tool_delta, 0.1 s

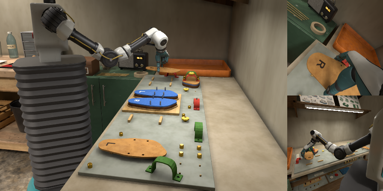R 99 337 1499, 0 100 1, 19 -1 98, 92, tips 14 -7 125, 24 99 126, 7 102 125, -10 42 56, -22 42 51. Base. Camera 429, 0 33 94, 100 1 0

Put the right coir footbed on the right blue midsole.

R500497499500500500485t500517503i499495501m500490500r500500500l500500500 B490479493
